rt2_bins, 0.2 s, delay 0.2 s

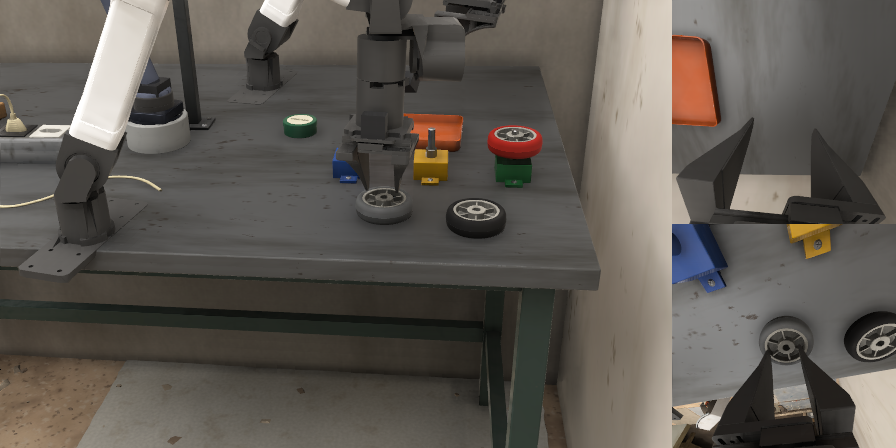R 411 -149 43, -1 -11 -99, 99 10 -2, 36. L 398 294 101, -9 -2 -100, 0 100 -2, 75. Camera 657 -1068 493, -28 84 -47, 95 30 -3

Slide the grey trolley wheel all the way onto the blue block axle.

0 129 128 126 127 126 129 133 128 128 128 128 128 128 0
